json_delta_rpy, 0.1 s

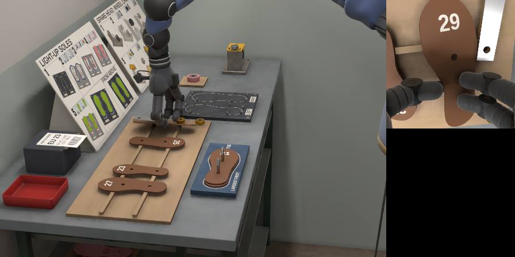R 691 -430 38, -9 2 -100, -50 -87 3, 18, tips 0 -21 157, 15 20 159, -15 20 158. Camera 870 1295 789, -13 -90 -41, -99 16 -3

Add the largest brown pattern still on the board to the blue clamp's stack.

{"arm": {"grip": 0.09}}
